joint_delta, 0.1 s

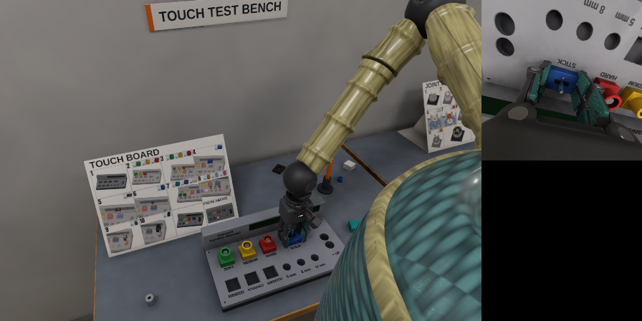R joints 116 30 32 132 -103 -43 105, 504 -144 53, 1 -1 -100, 16 99 -1, 47. Torso joints 741. Base. Camera 48 269 799, 70 -37 -61, -48 -88 -1

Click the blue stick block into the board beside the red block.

R502501500500503500497516 B500500500
